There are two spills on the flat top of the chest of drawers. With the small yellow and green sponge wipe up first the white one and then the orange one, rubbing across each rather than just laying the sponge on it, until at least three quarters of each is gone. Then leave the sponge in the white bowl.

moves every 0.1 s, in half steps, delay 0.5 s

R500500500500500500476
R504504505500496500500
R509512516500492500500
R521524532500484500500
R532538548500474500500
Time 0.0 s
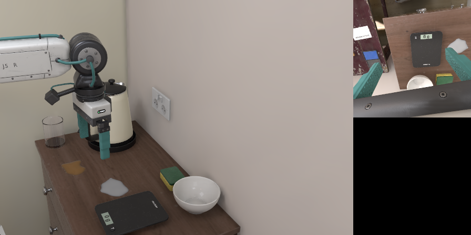C526 R454619448500600500442500581110

R542550561500466500500
R545552566500462500500
R546552568500462500500
R546554568502462499500
R546554568503462500500
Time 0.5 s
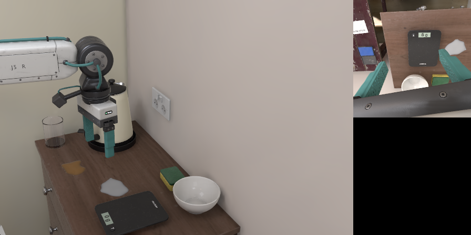C526 R458625455500600499432501573086

R546552568503462500500
R545552569502464499500
R545554569502464499500
R546554568500462500500
R545554566500462500500
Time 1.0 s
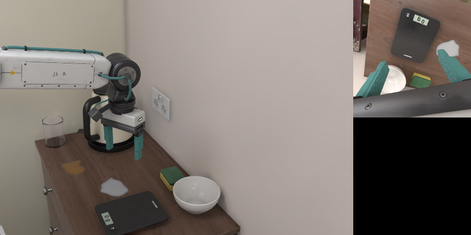C526 R470638472500600499412500547086

R545552566502462499500
R545552569502462499500
R545554569500462500500
R546554568500462500500
R544552564502464499500
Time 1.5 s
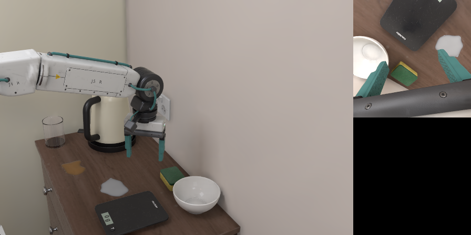C526 R484654492500600499400500509086

R541552559502466499500
R532544548502472499500
R521532532502482499500
R511516515502490499500
hold
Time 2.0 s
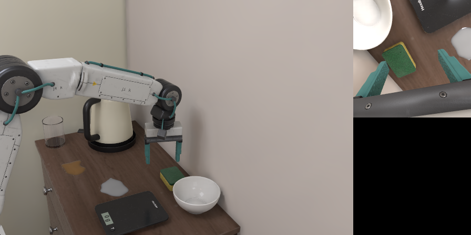C526 R496669511500600499404500473086

R500500500500500500500
hold
hold
R501506502
R504516505
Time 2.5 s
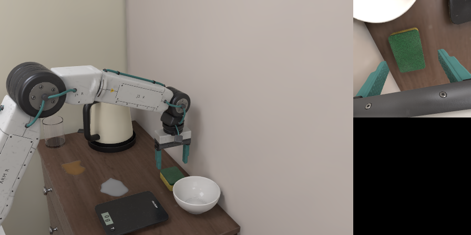C526 R502677519500600500409500458086

R506530508
R507546513
R507554513
R505554506
R501542502
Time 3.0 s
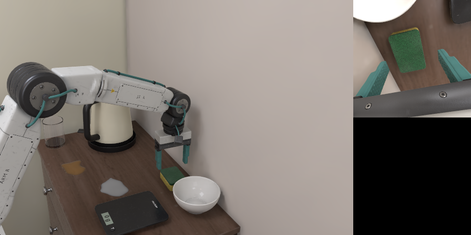C526 R502678519500600500409500458086

R500532500
R500518500
hold
hold
R500498500500500500464
